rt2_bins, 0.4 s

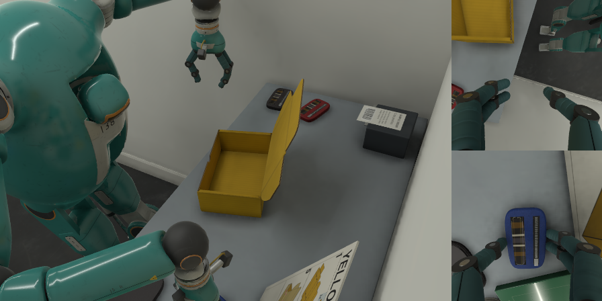R 445 -376 20, 0 0 -100, 84 -54 0, 62, tips 0 -40 146, 12 39 147, -12 39 147. L 340 206 183, -7 1 -100, -100 3 7, 54, tips 0 36 145, 12 -35 147, -12 -35 147. Base. Camera 618 -698 759, -20 72 -67, 98 20 -8

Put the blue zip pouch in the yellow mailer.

0 128 128 141 128 128 128 163 128 135 127 128 122 127 128 123 127 128 128 128 128 128 128 146 128 128 128 128 128 128 128 128 128 128 128 128
